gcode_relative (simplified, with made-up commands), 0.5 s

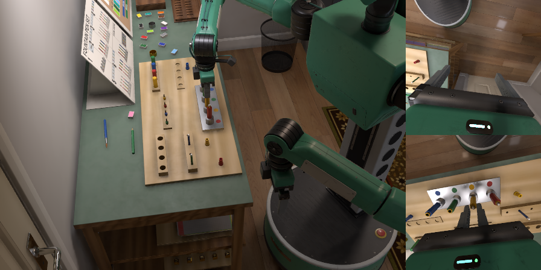R 405 -369 121, 0 0 -100, 42 91 0, 17. L 531 179 244, 0 0 -100, 42 91 0, 110. Base. Camera 1037 690 1230, -34 -59 -73, -85 53 -4

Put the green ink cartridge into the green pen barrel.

T1 G91 G1 X0.7 Y1.1 Z8.7
